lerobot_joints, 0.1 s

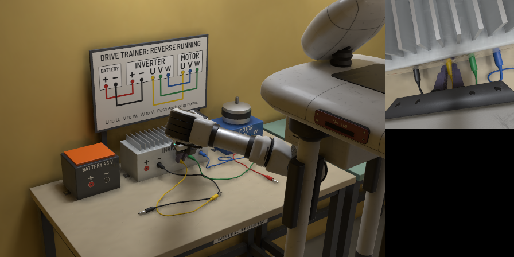R joints -46 103 109 98 106 52 -61, 867 -3 62, 48 -1 -88, -1 -100 0, 12. Torso joints 688. Base. Camera -596 982 942, 75 -53 -39, -58 -82 1
{"j1.pos": -45.7, "j2.pos": 103.2, "j3.pos": 109.5, "j4.pos": 98.4, "j5.pos": 105.6, "j6.pos": 52.2, "j7.pos": -61.2, "grip.pos": 11, "t1.pos": 687.9, "forward.pos": 0.0, "left.pos": 0.0, "turn_left.pos": 0.0}

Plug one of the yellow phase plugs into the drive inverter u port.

{"j1.pos": -45.9, "j2.pos": 103.3, "j3.pos": 109.7, "j4.pos": 99.1, "j5.pos": 107.3, "j6.pos": 51.8, "j7.pos": -62.5, "grip.pos": 29, "t1.pos": 687.9, "forward.pos": 0.1, "left.pos": 0.0, "turn_left.pos": 0.0}
